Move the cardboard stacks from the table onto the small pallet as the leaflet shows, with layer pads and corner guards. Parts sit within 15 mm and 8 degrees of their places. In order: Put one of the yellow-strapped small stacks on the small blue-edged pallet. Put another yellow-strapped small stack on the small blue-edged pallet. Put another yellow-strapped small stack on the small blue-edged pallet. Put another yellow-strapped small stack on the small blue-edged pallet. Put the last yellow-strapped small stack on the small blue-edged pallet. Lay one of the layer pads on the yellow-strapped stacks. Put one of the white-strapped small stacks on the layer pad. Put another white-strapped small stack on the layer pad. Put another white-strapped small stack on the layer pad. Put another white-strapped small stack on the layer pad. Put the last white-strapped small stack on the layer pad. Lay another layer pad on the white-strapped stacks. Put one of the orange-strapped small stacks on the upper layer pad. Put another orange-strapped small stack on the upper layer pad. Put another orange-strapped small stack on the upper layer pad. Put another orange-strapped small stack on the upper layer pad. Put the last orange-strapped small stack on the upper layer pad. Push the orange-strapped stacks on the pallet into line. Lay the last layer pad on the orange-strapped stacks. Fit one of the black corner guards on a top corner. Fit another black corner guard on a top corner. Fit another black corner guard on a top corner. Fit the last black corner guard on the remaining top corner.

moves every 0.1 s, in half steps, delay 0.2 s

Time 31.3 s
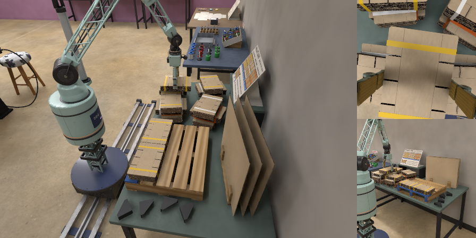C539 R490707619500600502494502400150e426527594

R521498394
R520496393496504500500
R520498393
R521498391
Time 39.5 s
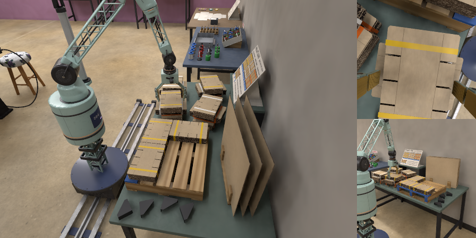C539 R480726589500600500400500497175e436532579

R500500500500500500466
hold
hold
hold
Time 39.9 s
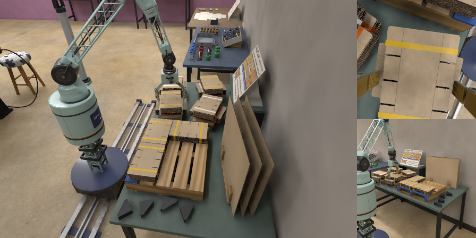C539 R480726589500600500400500496173e436532579

hold
hold
R500500500
R500490500
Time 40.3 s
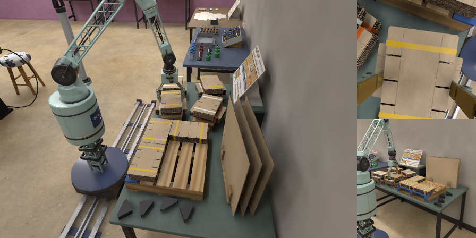C539 R480726589500600500400500496151e436532579

R501474498500498500500
R503452488500492500500
R505442473500484500500
R507454460500482500500
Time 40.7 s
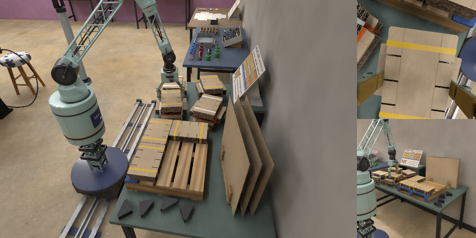C539 R480722588500600500400500495149e434531579

R508474451499482502500
R512490442499478502500
R513496431498474499500
R516500414498470499500
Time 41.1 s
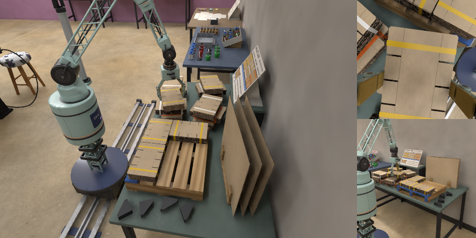C539 R481714579500600501402500481149e429524572

R520502400498470499500
R522502390497470501500
R522500390498470499500
R522502390497468498500
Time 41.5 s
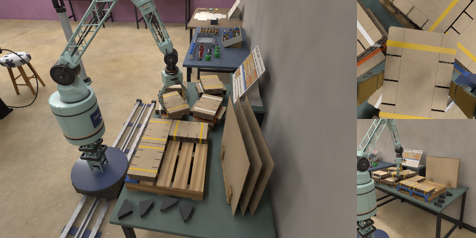C539 R485715560500600502409500459149e431525560

R521504387497468498500
R520502388496470500500
R520502388496470500500
R522502390495470497500
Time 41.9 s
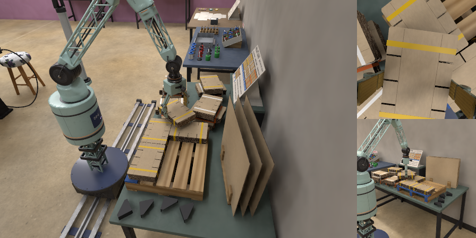C539 R490715536500600502422501438149e433527543

R523502388495470497500
R521502387496468500500
R523502388496468500500
R523502388497470498500
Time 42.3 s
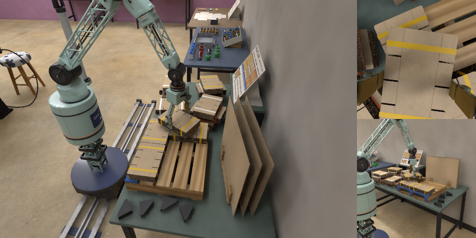C539 R495716513500600502439501421149e434531528

R522502390495470497500
R523502388495468497500
R522502390497470498500
R520502396497472498500
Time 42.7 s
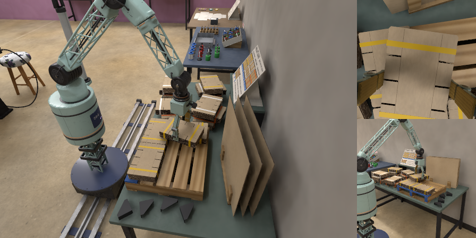C539 R500716489500600502460502409149e435536514

R520502407497474498500
R513500435497482498500
R509500458496490500500
R504500481494496499500
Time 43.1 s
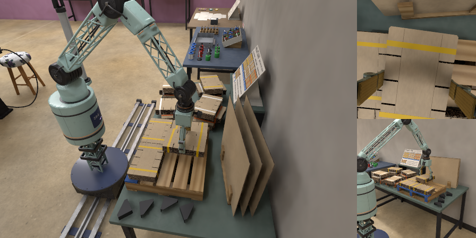C539 R504717468499600502480502402149e435542501

R502500497497498498500
hold
hold
R502510501
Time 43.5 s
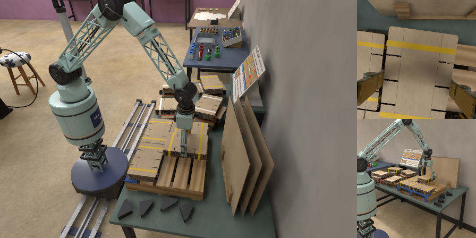C539 R505717464500600500483500401149e435544498

R502524501
R499542502
R496552502
R492550502498500499500
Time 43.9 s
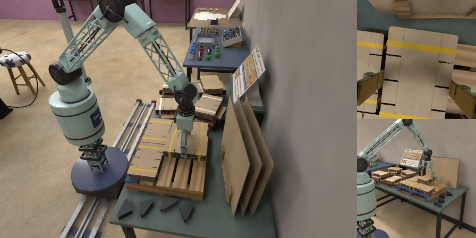C539 R505721464500600501483501401149e436545498

R488540504
R491526504
R495516501
R497506501
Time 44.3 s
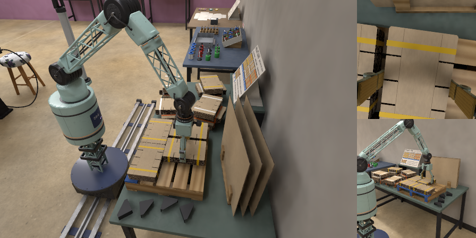C539 R503731465500600500483500401149e440551496

R500502500500500500512
hold
R500500500
hold
